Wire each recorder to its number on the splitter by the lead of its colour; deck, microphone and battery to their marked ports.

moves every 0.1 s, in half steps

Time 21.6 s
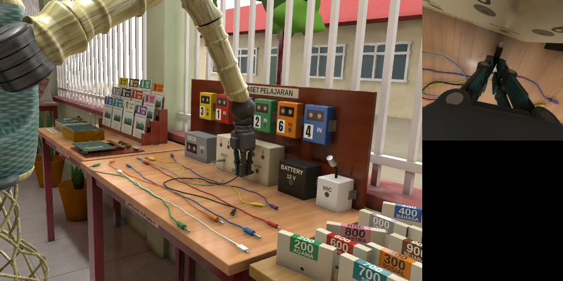C511 R530593596506600504558500418010e474437552

hold
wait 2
R503498506
R510500513
R515502516
R514502512
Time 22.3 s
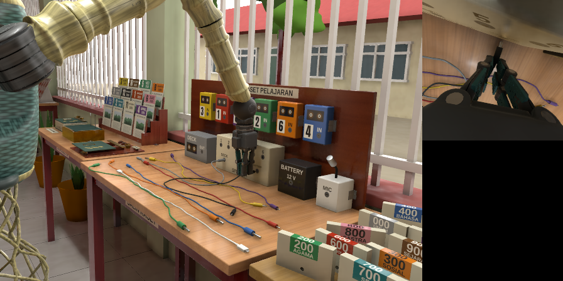C511 R532593599506600504558500419010e474438553

R514500510502500498500
R511498508
R516498512503500495500
R519500515503500495500
R521500515503500495500
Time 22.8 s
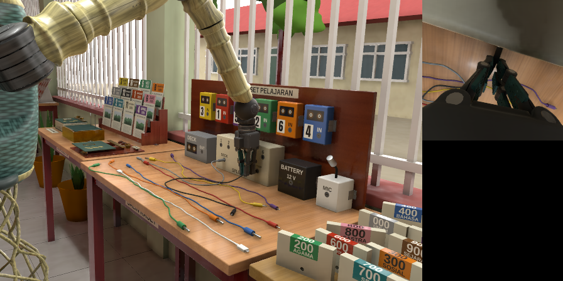C511 R535593600507600505558500418010e475440553

R521500515
R514500510502500498500
R505498503502500498500
R498498498502500498500
R498498498500500500500
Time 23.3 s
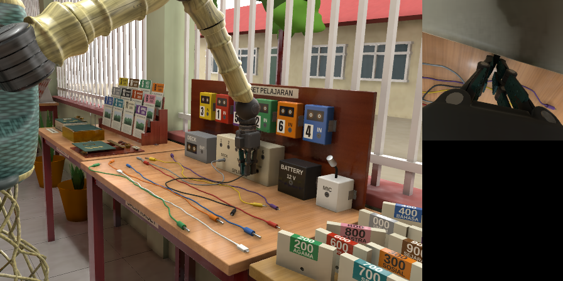C511 R535593600507600505558500418010e475439553

hold
hold
R498498500500500500515
hold
hold
